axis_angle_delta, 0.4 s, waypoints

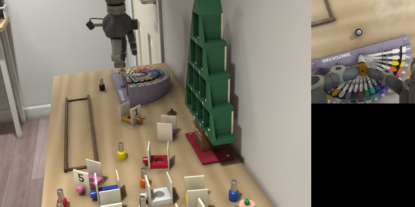R 770 81 94, 5 7 -100, 75 66 8, 16, tips 0 -22 158, 30 110 169, 0 18 160, -30 106 171. Camera -6 -944 513, 61 68 -41, 72 -69 -6

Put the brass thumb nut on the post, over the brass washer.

position: 0.0 0.1 -0.5; gripper: 0.2; thumb: 0.0 0.2 -0.1; index: 0.0 0.5 -0.4; middle: 0.0 -0.3 -0.1; ring: 0.0 0.0 0.0
